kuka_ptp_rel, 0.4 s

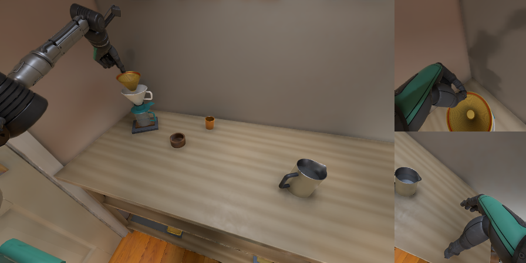R joints 54 132 -46 129 112 -43 8, 364 -432 232, 0 0 -100, 100 0 0, 96, tips 15 -12 123, 21 106 124, 4 106 125, -13 107 122, -28 104 102. L joints 104 47 -70 45 53 -75 71, 693 526 300, 36 -18 -91, -37 -93 4, 0, tips 15 -42 124, 17 -55 125, 7 -45 63, -10 -43 56, -22 -42 51. Torso joints 238. Base. Head 15 33. Camera 144 24 480, 73 23 -64, 26 -96 -3

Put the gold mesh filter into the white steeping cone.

L: PTP_REL {A1 -0.12, A2 -1.13, A3 0.30, A4 -2.43, A5 0.81, A6 -0.28, A7 -1.11}
